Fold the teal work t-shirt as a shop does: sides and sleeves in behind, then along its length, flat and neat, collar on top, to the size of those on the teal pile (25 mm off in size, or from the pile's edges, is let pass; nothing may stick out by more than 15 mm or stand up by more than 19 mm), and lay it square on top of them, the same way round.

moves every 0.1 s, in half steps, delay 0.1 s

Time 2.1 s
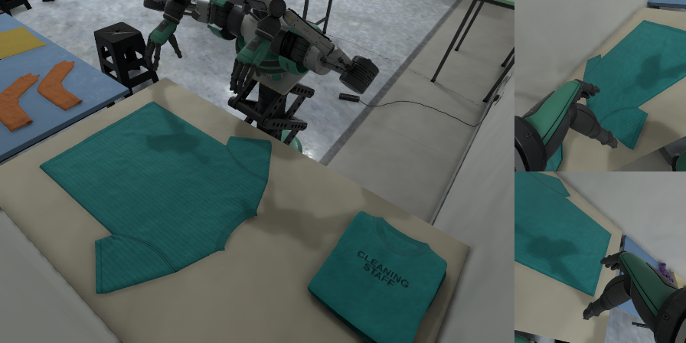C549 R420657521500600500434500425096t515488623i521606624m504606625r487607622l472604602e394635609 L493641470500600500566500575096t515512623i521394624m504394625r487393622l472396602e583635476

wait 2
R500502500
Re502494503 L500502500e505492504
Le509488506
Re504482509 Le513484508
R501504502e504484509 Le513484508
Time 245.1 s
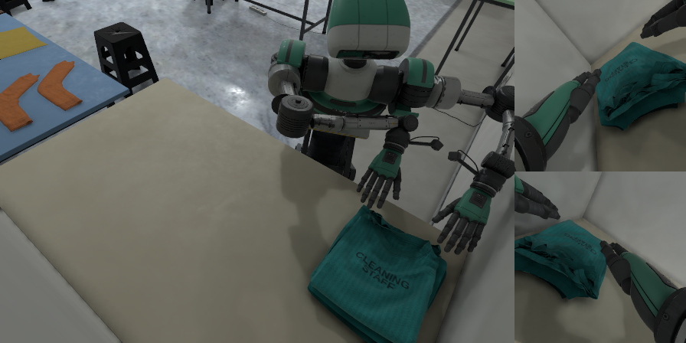C549 R596684393495594468446470421030t556604574i527643596m504653602r482645597l460623585e528640426 L634684364478595478558531575029t557397574i527357597m505347602r482357599l460378586e705647462

R495496489514494496500e479486502 L500506500r500499499
R494496487517494496500e481476503 L498506501
R497496488518492495500e478482503 L498508501499500498500
R496498486520492494500e479488502 L498512501
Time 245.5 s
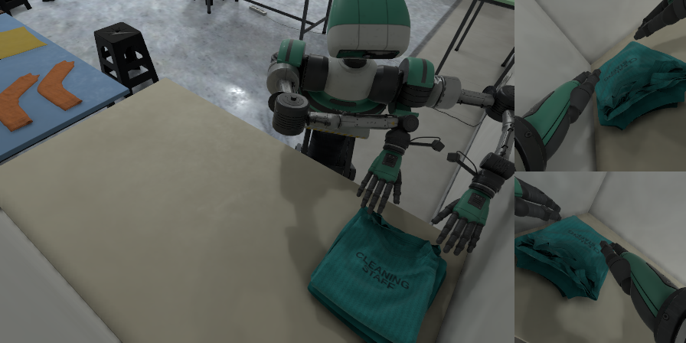C549 R596683391498597475448478417030t556604574i527643596m504653602r482645597l460623585e524637427 L633685364478595478558531575029t556396574i527357597m505347602r482355598l460377585e705647462

R494500484520492494500e481482503 L498512501
R493502486519490497500e483484504 L498512501
R493504490518490498500e487496502 L498514504499500498500
R494510492517492496500e486508500 L498518504
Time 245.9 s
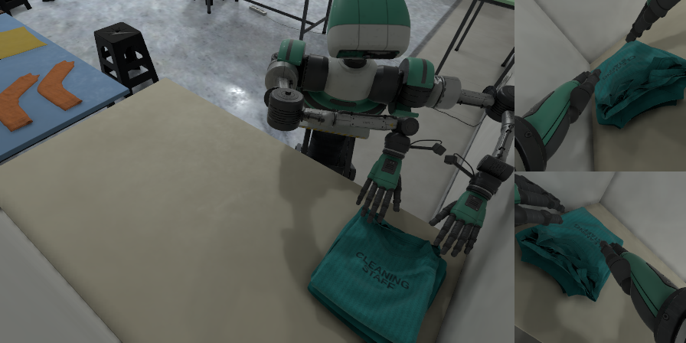C549 R595684388503600492454494411030t556604574i527643596m504653602r483645597l460623585e520634427 L633688364479595477558531575029t556396574i527357597m505347602r482355597l460377585e705647462

R496516493513492498500 L496520505
R496522498512492499500 L496520505499500498500
R498530504510492501500 L497522507
R499530506508494502500 L498522508499498498500
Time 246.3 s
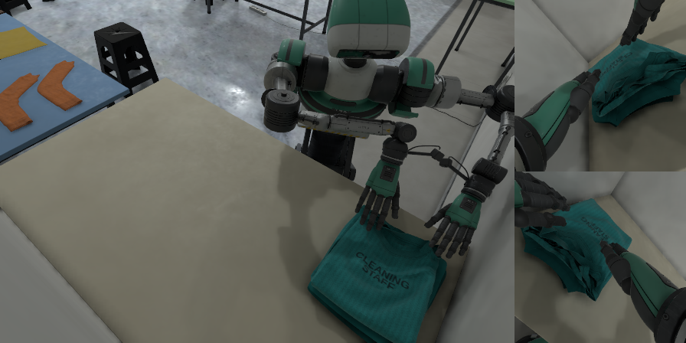C549 R594687388504600503460505409030t556604574i527643596m504653602r483645597l460623585e518636427 L632692365480595477558531575029t556396574i527357597m505347602r482355597l460377585e705647462

R502528506504496502500 L499524510
R506524508501496502500 L499524510497500499500
R510516515498498501500 L499522510
R514512522495500503500e513514498 L502520511
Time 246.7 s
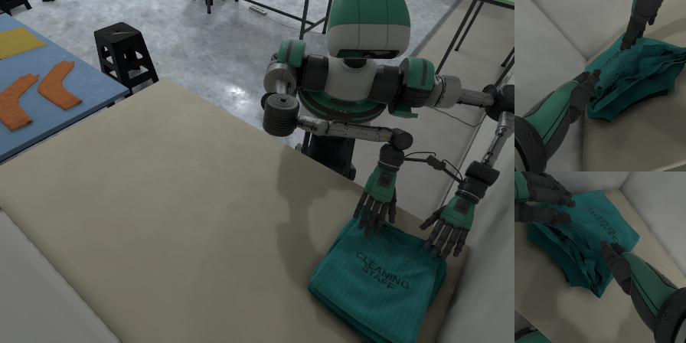C549 R595693389503600507463508407030t556604574i527643596m504653602r482645597l460623585e518639427 L632698367481595475558531575029t556396574i527357597m505347602r482355597l460377585e705647463

R519514525492500503500e522512497 L505520511498500501500
R522516526491500504500 L505518511
R518514524489500505500 L506514508
R516514520486500504500 L504510507498500501500
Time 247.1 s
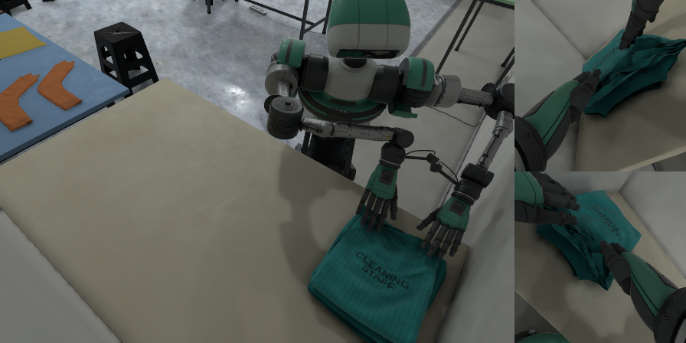C549 R598697394501600502463502407030t556604574i527643596m504653602r482645597l460623585e522641426 L633702369480595474558532575029t556396574i527357597m505347602r482355597l460377585e706648465

R513518516484500506500e523512499 L504510507
R510520515484500508500e523524499 L504510507
R509520513481500508500e522532500 L504510507
R509518511481500508500e520534501 L503508505498500501500
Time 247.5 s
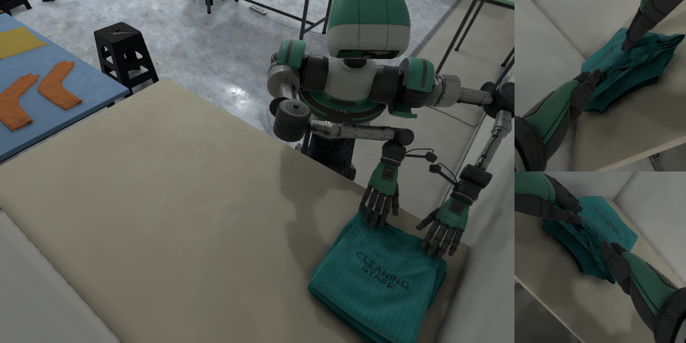C549 R601700397496600491463490407030t556604574i527643596m504653602r482645597l460623585e527644426 L634704370480594474558533575029t556396574i527357597m505347602r482355597l460377585e706648467

R508520509481500508500e518536502 L503504505
R504518507483500507500e517534503 L502502503
R503516505483500507500e514526503 L502502503e501506504
R502514503486500507500e514520503 L502502503
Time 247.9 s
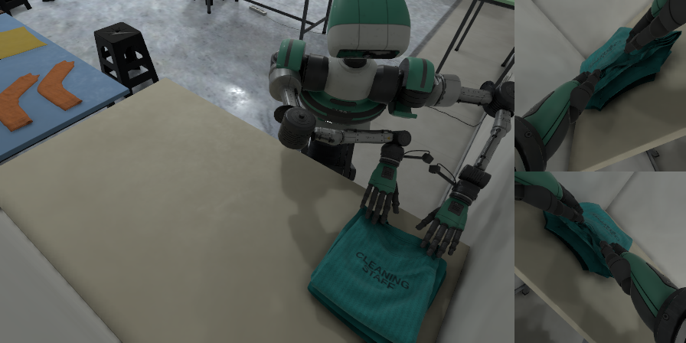C549 R602704399491597477464476410030t556604574i527643596m504653602r482645597l460623585e531651427 L635706371479594473558534574029t556396574i527357597m505347602r482355597l460377585e706648468

R501512502489500505500e511518502 L502502503
R501508502492500503500e507512503
Re504506502
R500500500498500501500
